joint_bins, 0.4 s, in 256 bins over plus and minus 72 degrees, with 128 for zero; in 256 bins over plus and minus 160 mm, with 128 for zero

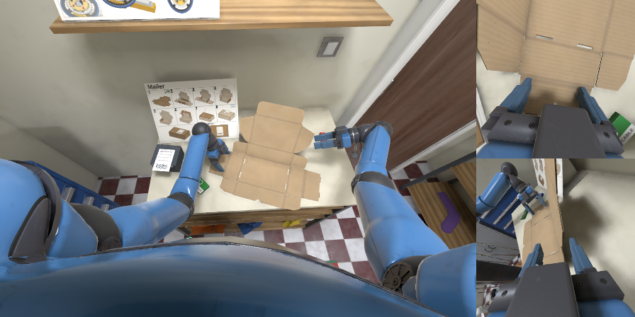R joints 25 43 40 56 -108 -83, 612 -263 158, 0 87 -49, 90 -21 -38, 54. L joints 1 17 77 21 -96 -96, 535 148 19, -5 -37 -93, -99 13 0, 92. Torso joints 744. Base. Head 8 60. Camera 101 22 825, 49 6 -87, 14 -99 1

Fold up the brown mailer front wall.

131 134 121 127 126 125 147 128 128 128 128 128 128 252 128 128 128 128 128 128
